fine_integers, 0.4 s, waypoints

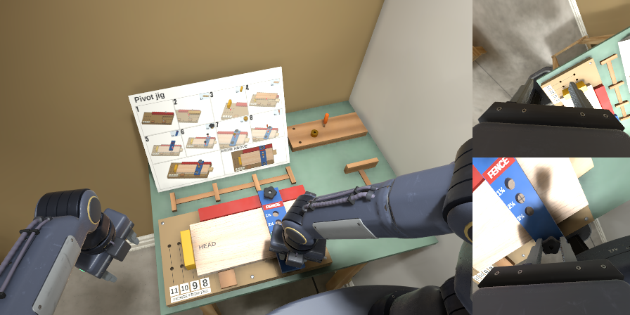R 273 27 939, 1 0 -100, -47 -88 0, 34. L 330 393 1040, 0 0 -100, 81 -59 0, 73. Base. Camera 81 178 1673, 57 -10 -82, -23 -97 -4
27256,2747,93936,-30468,7537,-77,3415,32975,39316,103995,27953,14291,-27,7270,0,0,0

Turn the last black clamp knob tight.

26883,2689,93984,-30051,9270,47,0,32943,39345,104006,27947,14289,-25,7270,-3,11,3
